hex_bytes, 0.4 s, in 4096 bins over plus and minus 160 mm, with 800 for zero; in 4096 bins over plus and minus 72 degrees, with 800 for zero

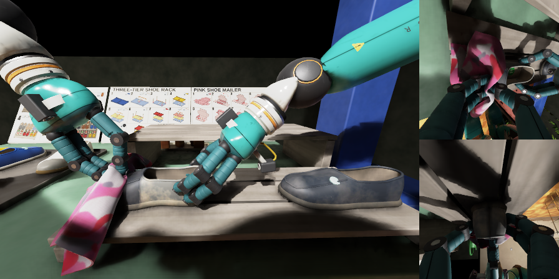R -36 134 234, -74 67 -3, 3 -1 -100, 47, tips 0 -32 145, 12 34 147, -12 31 146. L -154 111 226, 50 87 3, 86 -50 3, 0, tips 0 7 146, 12 -4 147, -12 -2 147. Base. Head 0 15. Camera 203, 0 26 97, 100 0 0

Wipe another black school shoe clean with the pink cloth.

800800800800800800BD58008008008008008008008008008018B6838800800800FFF800800800800800800800800800800800800800800
